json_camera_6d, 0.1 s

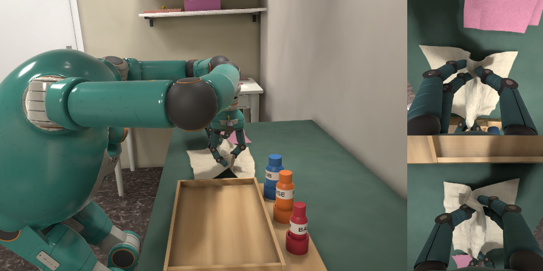R 69 67 936, 4 95 31, -100 5 -3, 0, tips 0 -2 143, 12 12 146, -12 17 145. L 60 10 1116, 4 95 30, 100 -5 2, 3, tips 0 7 144, 12 -21 146, -12 -6 146. Base. Camera 1196, -4 -95 -32
{"right": {"position": [0.069, 0.067, 0.936], "rotation": [0.046, 0.311, -0.949, -0.998, 0.054, -0.031], "gripper": 0.000, "thumb": [0.000, -0.002, 0.143], "index": [0.012, 0.012, 0.146], "middle": [-0.012, 0.017, 0.145]}, "left": {"position": [0.060, 0.010, 1.116], "rotation": [-0.040, -0.303, 0.952, 0.998, -0.052, 0.025], "gripper": 0.003, "thumb": [0.000, 0.007, 0.144], "index": [0.012, -0.021, 0.146], "middle": [-0.012, -0.006, 0.146]}, "base": [0.000, 0.000, 0.000]}

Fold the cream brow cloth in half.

{"right": {"position": [0.068, 0.057, 0.933], "rotation": [0.046, 0.310, -0.950, -0.998, 0.052, -0.031], "gripper": 0.000, "thumb": [0.000, -0.002, 0.143], "index": [0.012, 0.010, 0.145], "middle": [-0.012, 0.016, 0.145]}, "left": {"position": [0.059, -0.001, 1.112], "rotation": [-0.040, -0.304, 0.952, 0.998, -0.050, 0.026], "gripper": 0.000, "thumb": [0.000, 0.005, 0.143], "index": [0.012, -0.020, 0.146], "middle": [-0.012, -0.001, 0.145]}, "base": [0.000, 0.000, 0.000]}
